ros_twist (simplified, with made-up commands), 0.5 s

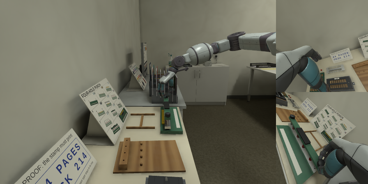R 585 -644 121, 0 0 -100, 94 33 0, 21, tips 20 37 153, 34 79 155, 9 77 154. L 724 149 590, 0 0 -100, -99 -12 0, 119, tips 22 14 152, 30 -130 154, 6 -130 154. Camera 868 541 479, -7 -96 -26, -100 8 -4

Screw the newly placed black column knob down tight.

right_twist: {linear: {x: 0.000, y: 0.001, z: 0.000}, angular: {x: 0.01, y: 0.00, z: -0.99}}
right_gripper: {position: 0.006}
right_thumb: {thumb_x: 0.001, thumb_y: -0.008, thumb_z: 0.003}
right_index: {index_x: 0.000, index_y: 0.003, index_z: 0.002}
right_middle: {middle_x: 0.001, middle_y: 0.005, middle_z: 0.003}
left_twist: {linear: {x: 0.000, y: 0.000, z: 0.000}, angular: {x: 0.00, y: 0.00, z: 0.00}}
left_gripper: {position: 0.119}
left_thumb: {thumb_x: 0.000, thumb_y: 0.000, thumb_z: 0.000}
left_index: {index_x: 0.000, index_y: 0.000, index_z: 0.000}
left_middle: {middle_x: 0.000, middle_y: 0.000, middle_z: 0.000}
